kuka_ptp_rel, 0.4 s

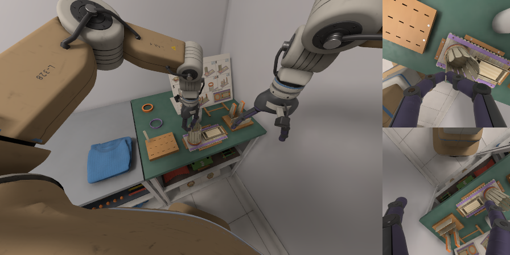R joints 125 3 -111 86 -74 35 82, 399 -94 267, 0 0 -100, 0 100 0, 126, tips 0 -74 146, 0 74 147. L joints 109 6 -123 79 -63 24 -40, 446 148 138, -1 0 -100, 92 -39 -1, 0, tips 0 6 146, 0 -7 146. Torso joints 523. Base. Head 19 50. Camera 94 25 588, 61 21 -77, 32 -95 0

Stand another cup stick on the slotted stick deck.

R: PTP_REL {A1 -0.01, A2 -0.02, A3 -0.02, A4 -0.05, A5 0.00, A6 0.01, A7 -0.03}
L: PTP_REL {A1 -0.17, A2 0.12, A3 -0.01, A4 0.21, A5 0.11, A6 -0.26, A7 0.11}
